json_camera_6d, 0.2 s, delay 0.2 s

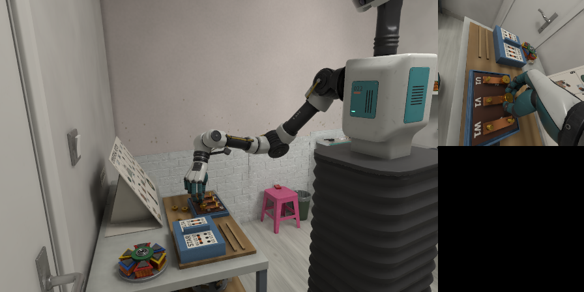R -71 200 1055, 2 97 22, -28 22 -93, 20, tips 16 28 124, 24 63 126, 6 64 125, -10 40 66, -22 40 59. Base. Camera 493, -3 -97 -23
{"arm": {"position": [-0.071, 0.200, 1.055], "rotation": [0.959, 0.045, -0.279, -0.282, 0.219, -0.934], "gripper": 0.020, "thumb": [0.016, 0.028, 0.124], "index": [0.024, 0.063, 0.126], "middle": [0.006, 0.064, 0.125], "ring": [-0.010, 0.040, 0.066], "little": [-0.022, 0.040, 0.059]}, "base": [0.000, 0.000, 0.000]}

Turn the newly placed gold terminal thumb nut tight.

{"arm": {"position": [-0.071, 0.199, 1.057], "rotation": [0.959, 0.040, -0.281, -0.283, 0.217, -0.934], "gripper": 0.003, "thumb": [0.016, 0.044, 0.120], "index": [0.023, 0.057, 0.123], "middle": [0.006, 0.059, 0.122], "ring": [-0.010, 0.040, 0.060], "little": [-0.021, 0.040, 0.055]}, "base": [0.000, 0.000, 0.000]}
